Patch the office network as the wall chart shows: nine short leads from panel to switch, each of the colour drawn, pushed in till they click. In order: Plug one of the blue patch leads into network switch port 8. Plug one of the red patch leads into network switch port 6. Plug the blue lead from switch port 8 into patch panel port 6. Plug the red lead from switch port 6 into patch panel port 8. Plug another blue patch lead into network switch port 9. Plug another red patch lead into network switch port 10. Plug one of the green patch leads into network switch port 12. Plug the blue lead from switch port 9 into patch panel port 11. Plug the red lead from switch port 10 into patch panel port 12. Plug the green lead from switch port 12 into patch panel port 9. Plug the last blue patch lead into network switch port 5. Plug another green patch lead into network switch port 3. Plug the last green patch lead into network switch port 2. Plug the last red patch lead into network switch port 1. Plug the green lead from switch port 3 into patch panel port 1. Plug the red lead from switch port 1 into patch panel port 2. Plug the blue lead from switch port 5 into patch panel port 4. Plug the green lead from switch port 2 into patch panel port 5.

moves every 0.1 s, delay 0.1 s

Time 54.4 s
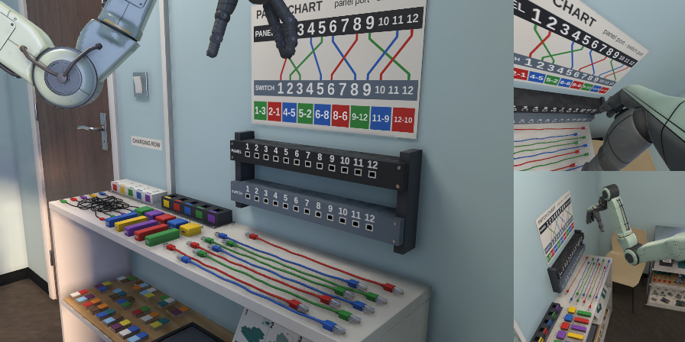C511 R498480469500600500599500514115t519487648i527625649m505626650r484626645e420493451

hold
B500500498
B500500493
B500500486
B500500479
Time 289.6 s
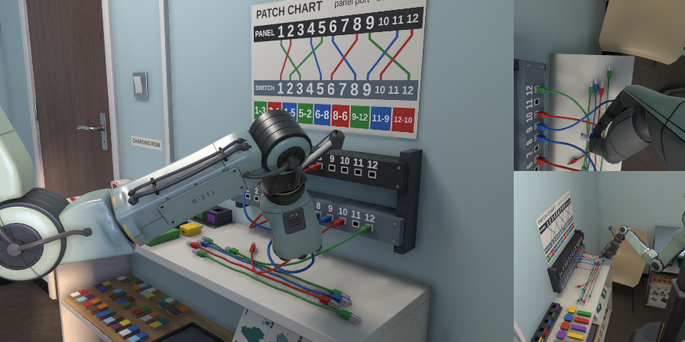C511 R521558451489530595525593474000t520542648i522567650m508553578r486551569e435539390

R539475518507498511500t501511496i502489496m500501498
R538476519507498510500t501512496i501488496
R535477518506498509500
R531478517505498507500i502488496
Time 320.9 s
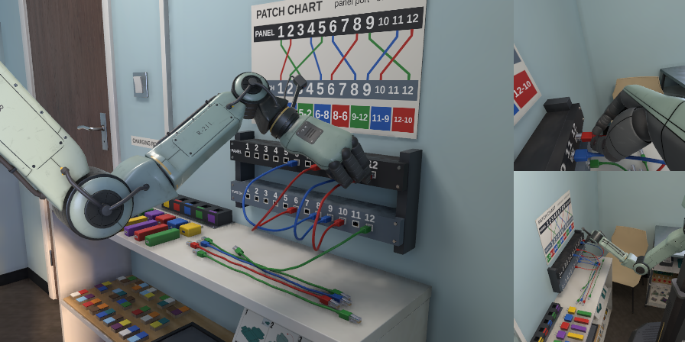C511 R550540461561572534548500412000t519547648i526565650m508553580r486549571e438540420

R509501511i501476489m500501497r500501498
R510502513t506523491i503475489m500500499r500501499
R510502512t507524490i505474488
R512503514t507525490i505472487m500500501
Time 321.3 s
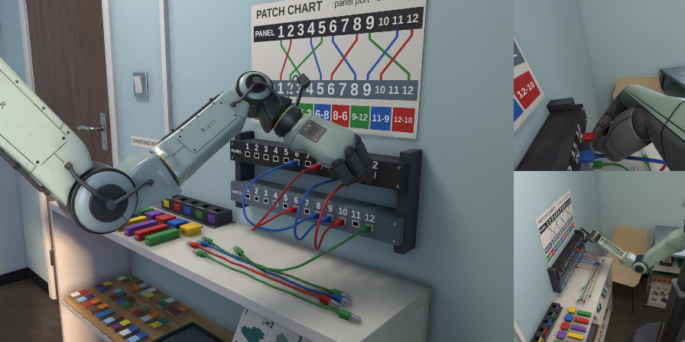C511 R552539463561572533548500412000t515548647i522566650m508553578r486550569e440538421

R513504514t508525489i506471486
R512504515
Rt509526489i506469485
Rt509527488i506468484m500500499
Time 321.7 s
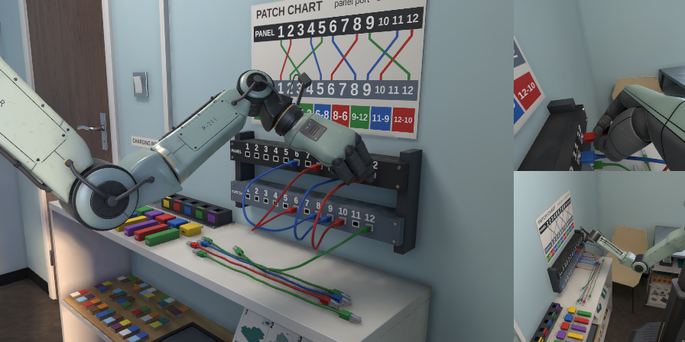C511 R552539463561573532547500412000t514549646i522567650m508553579r486550570e440537422

Ri507467484
Rt509528487i507466483r500501499
R507503508500499500500t508521491i505473487m500500501r500500501
R501501502500500500500t507505498i502490495m500499506r500498506
R499501500t505491502i499506500m500497507r500497508
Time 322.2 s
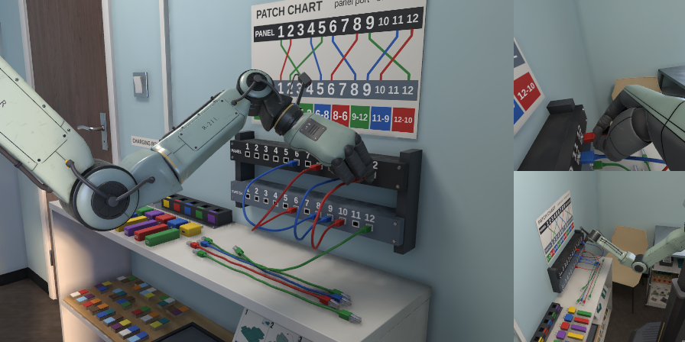C511 R552539463561573532546500411000t515549646i522567650m508553580r486550571e440538422

R497499500t505488502i498509500m500499509r500498508
R493493498501498499500t505487503i498510501r500500505
R490488495500498499500t504489502i499506501m500501504
R481485496499496500500t503490502i500502500
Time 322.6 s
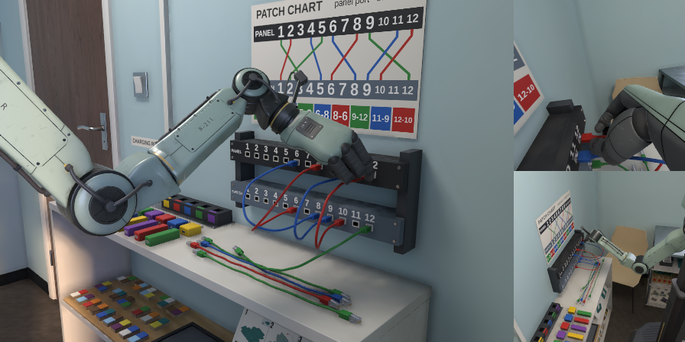C511 R549536462561572534548500412008t520537649i521576650m508552589r486548579e438540421

R470484499498494502500t501496500i500499500
R456488503497490503500t499502500
R445495508495486504500t498504499
R439501514492481506500
